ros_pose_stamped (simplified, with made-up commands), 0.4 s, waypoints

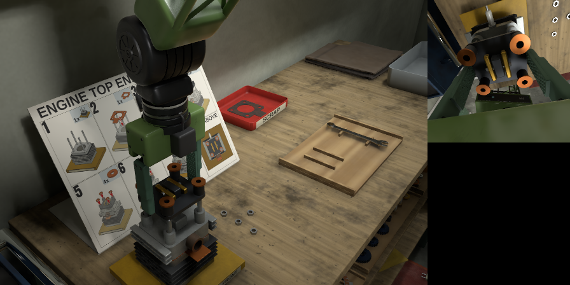R 567 116 187, 0 0 -100, 33 -94 0, 85. Base. Camera 66 285 614, 76 -37 -54, -44 -90 -1
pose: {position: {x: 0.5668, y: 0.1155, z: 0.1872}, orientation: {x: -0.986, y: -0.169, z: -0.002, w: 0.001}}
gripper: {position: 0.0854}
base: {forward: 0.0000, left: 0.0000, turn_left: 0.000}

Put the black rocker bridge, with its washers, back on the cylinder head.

pose: {position: {x: 0.5666, y: 0.1155, z: 0.1848}, orientation: {x: -0.986, y: -0.169, z: -0.002, w: 0.001}}
gripper: {position: 0.0759}
